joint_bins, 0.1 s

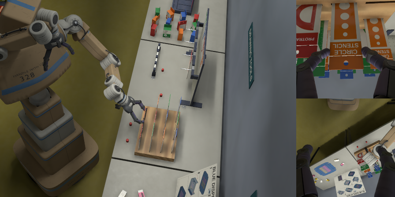R joints 156 -18 -124 50 62 108 -152, 253 48 538, 9 0 -100, 0 100 0, 126, tips 0 -74 146, 0 74 147. L joints 45 19 -40 90 -8 -98 -17, 574 296 177, 57 42 -71, -59 81 0, 61, tips 0 39 146, 0 -38 147. Torso joints 578. Base. Camera 1207 -453 1729, -37 45 -82, 70 71 7

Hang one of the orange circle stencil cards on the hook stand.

128 128 128 128 128 128 128 255 128 128 128 128 128 128 129 127 130 129 127 126 126 93 128 128 128 128 128 128 128 128 128 128
